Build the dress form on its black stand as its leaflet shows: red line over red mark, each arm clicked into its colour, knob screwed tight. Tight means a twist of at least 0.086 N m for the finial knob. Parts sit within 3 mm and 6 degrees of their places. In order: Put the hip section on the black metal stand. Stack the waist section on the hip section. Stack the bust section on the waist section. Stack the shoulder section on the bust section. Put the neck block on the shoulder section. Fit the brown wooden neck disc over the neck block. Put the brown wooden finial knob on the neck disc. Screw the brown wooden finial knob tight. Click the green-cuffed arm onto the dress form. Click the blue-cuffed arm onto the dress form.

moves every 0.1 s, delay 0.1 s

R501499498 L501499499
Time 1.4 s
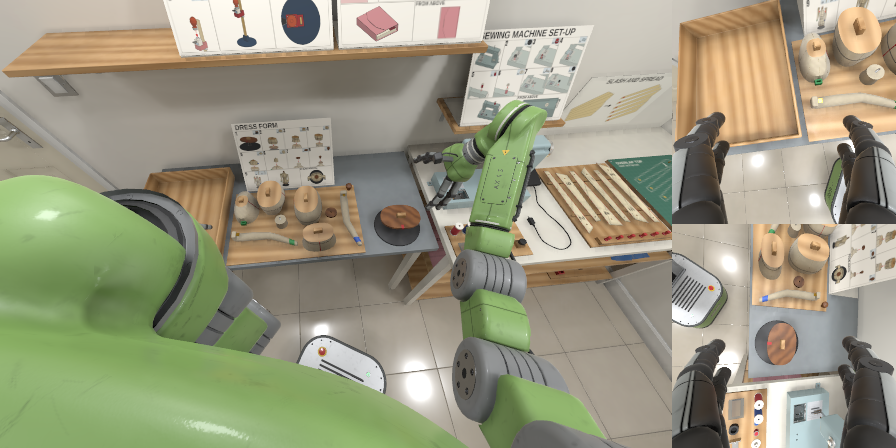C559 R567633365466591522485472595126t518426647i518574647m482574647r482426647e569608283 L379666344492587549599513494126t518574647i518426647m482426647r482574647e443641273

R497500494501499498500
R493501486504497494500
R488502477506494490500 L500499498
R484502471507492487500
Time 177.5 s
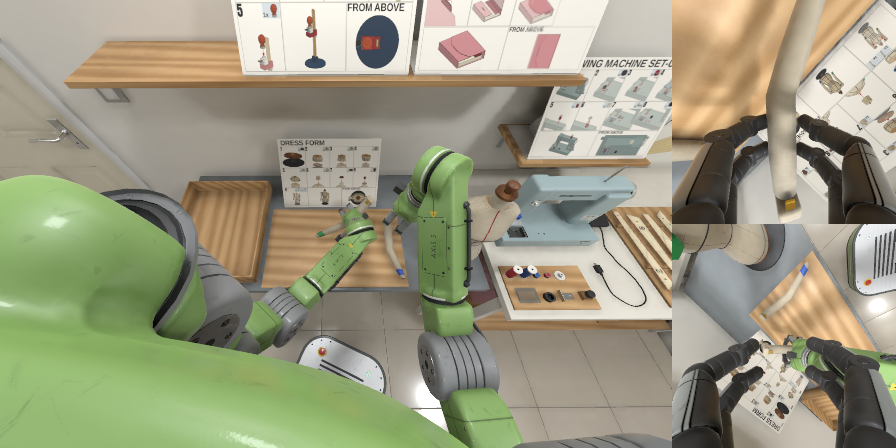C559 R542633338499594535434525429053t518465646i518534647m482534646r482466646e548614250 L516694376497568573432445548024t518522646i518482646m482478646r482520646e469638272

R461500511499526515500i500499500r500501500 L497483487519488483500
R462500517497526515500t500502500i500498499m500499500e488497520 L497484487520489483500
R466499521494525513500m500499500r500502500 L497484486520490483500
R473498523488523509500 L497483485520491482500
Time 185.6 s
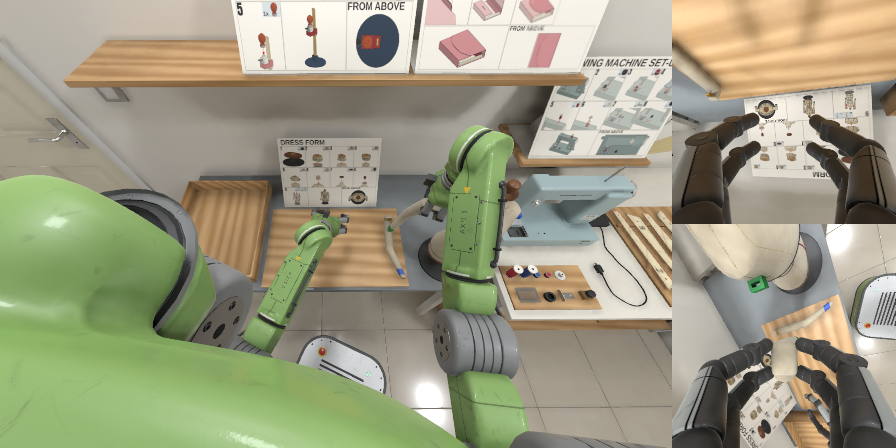C559 R568630345510597523471525408024t518481646i518520646m482520646r482481646e555600263 L497676362516571569403500523055t518535646i518464647m482464647r482535646e454637249

R520494508481487490500
R515497506484489492500
R509501502489493495500
R503503499
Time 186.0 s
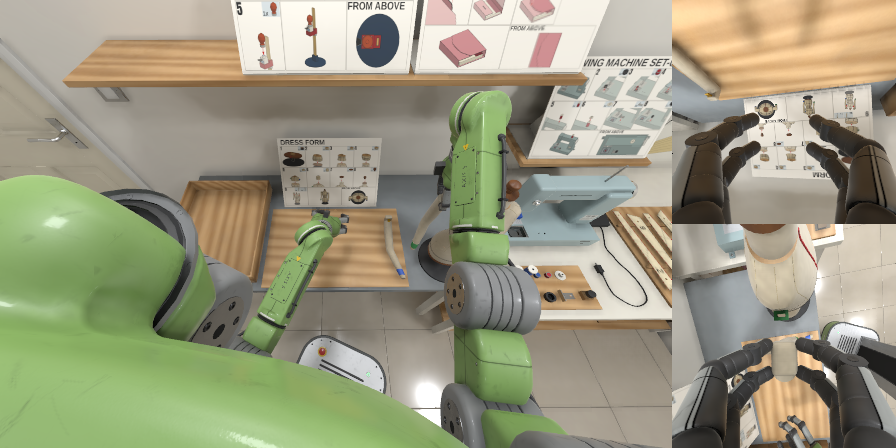C559 R576628347520598501489504401024t518481646i518520646m482520646r482481646e556588272 L497676361516571569403500523055t518535646i518464647m482464647r482535646e454637248

R501503497
R500501497
hold
hold
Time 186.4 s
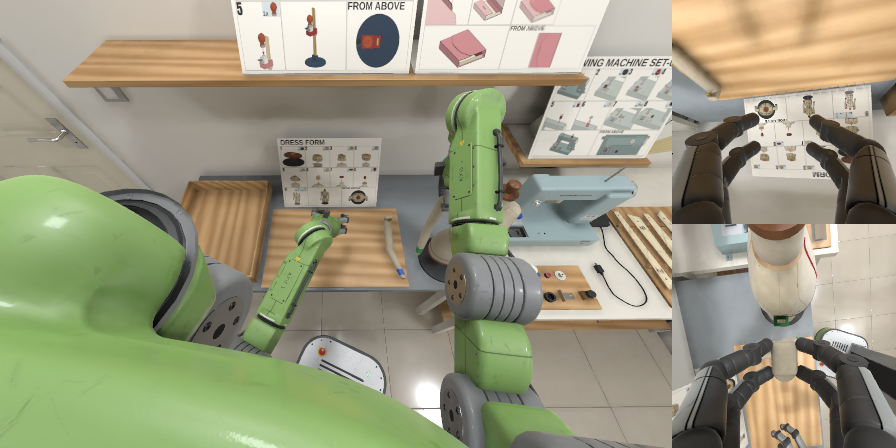C559 R577629347522598498491500400024t518481646i518520646m482520646r482481646e556587274 L497676361516571569403500523055t518535646i518464647m482464647r482535646e454637248

hold
hold
hold
R499500498
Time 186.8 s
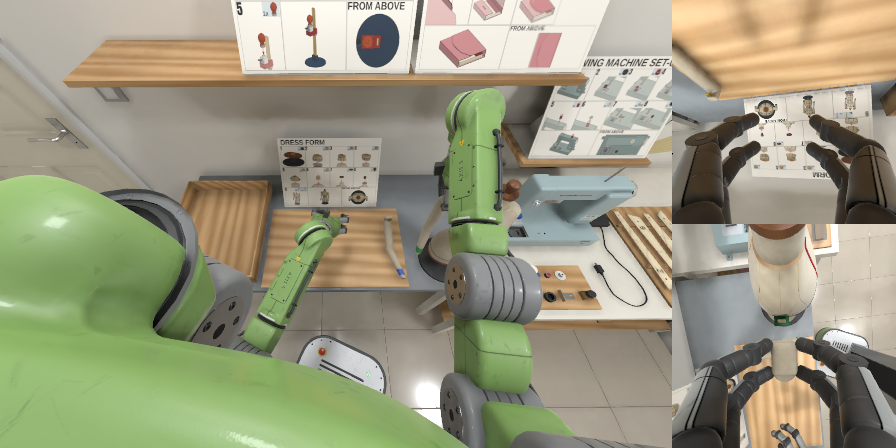C559 R577629347522598498491500400024t518481646i518520646m482520646r482481646e556587274 L497676361516571569403500523055t518535646i518464647m482464647r482535646e454637248

hold
R500500499
hold
hold
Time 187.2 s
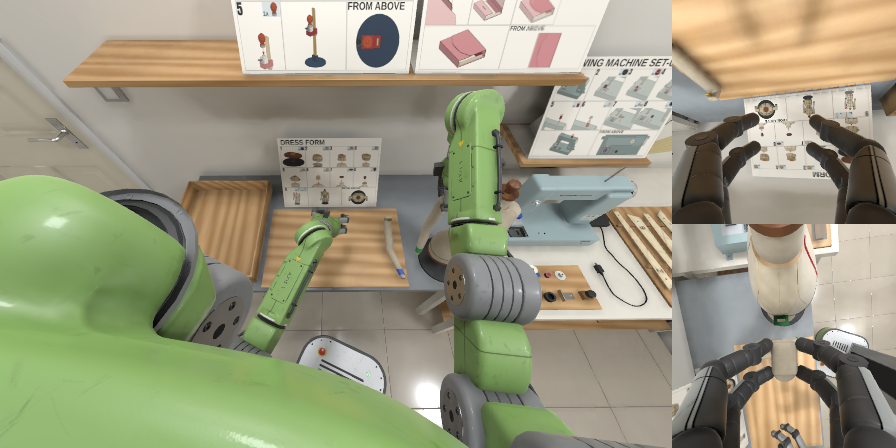C559 R577629347522598498491500400024t518481646i518520646m482520646r482481646e556588274 L497676361516571569403500523055t518535646i518464647m482464647r482535646e454637248

hold
hold
hold
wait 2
R507501499500499500500
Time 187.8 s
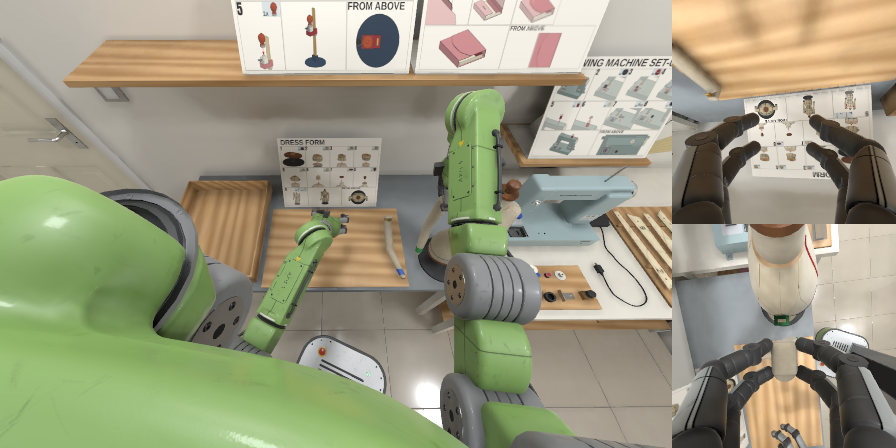C559 R577629347522598498491500400024t518481646i518520646m482520646r482481646e556588274 L497676361516571569403500523055t518535646i518464647m482464647r482535646e454637248

R515502499
R518503498
R516503498501500500500
R509504498
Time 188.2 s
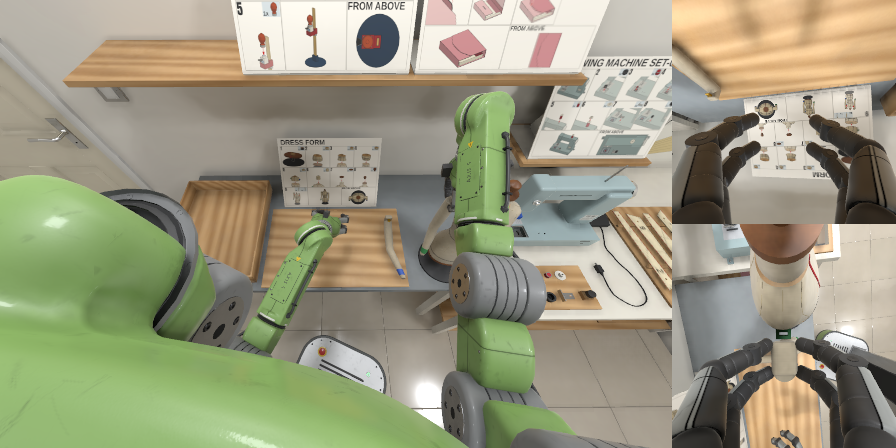C559 R583631347522598498492500400024t518481646i518520646m482520646r482481646e558588274 L497676361516571569403500523055t518535646i518464647m482464647r482535646e454637248

R503503499
R500503499
R500503499
R500505499
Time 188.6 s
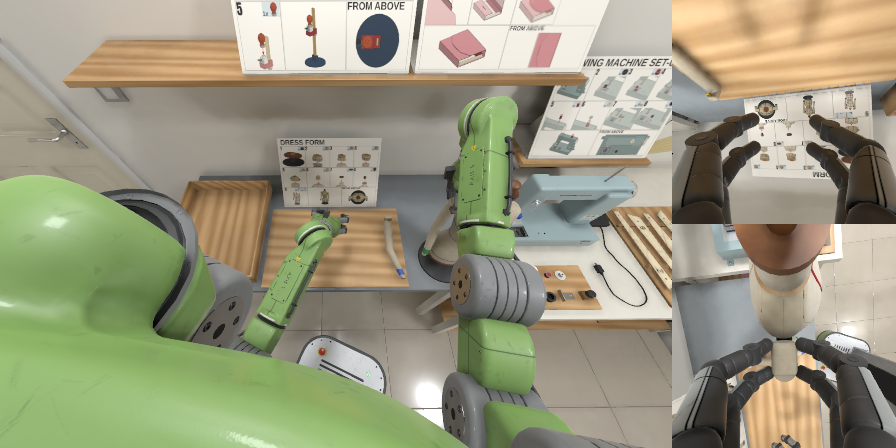C559 R584633347521598499492500400024t518481646i518520646m482520646r482481646e559590274 L497676361516571569403500523055t518535646i518464647m482464647r482535646e454637248

R500505499
R500503498
hold
hold
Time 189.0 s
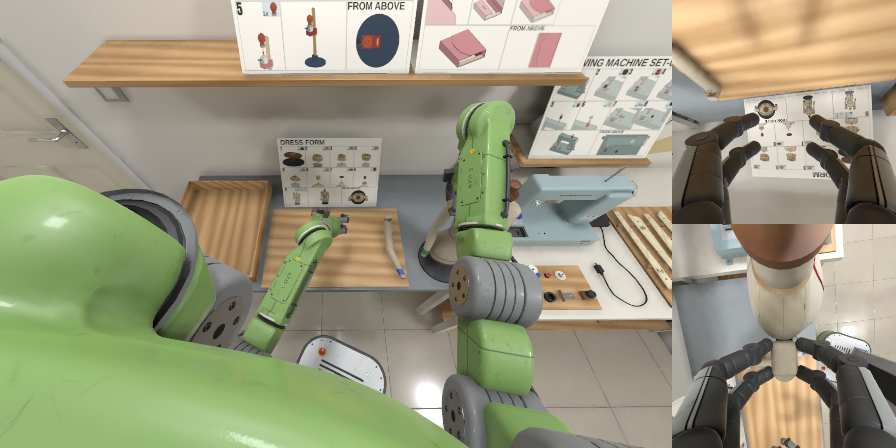C559 R585634347522598499492501400024t518481646i518520646m482520646r482481646e559591274 L497676361516571569403500523055t518535646i518464647m482464647r482535646e454637248

hold
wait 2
R499503497500498500500
R499506495500496500500
R499508495
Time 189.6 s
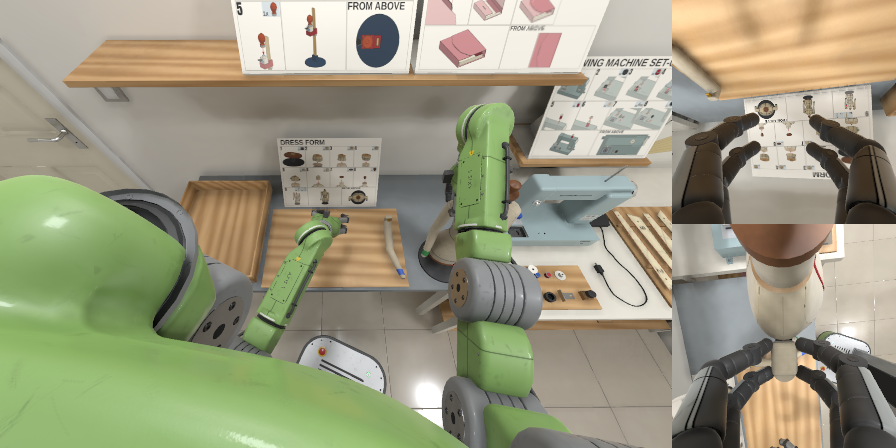C559 R584636347522598499494500400024t518481646i518520646m482520646r482481646e559592273 L497676361516571569403500523055t518535646i518464647m482464647r482535646e454637248

R500509497
R500512498
R501515498
R502515498 L501500500
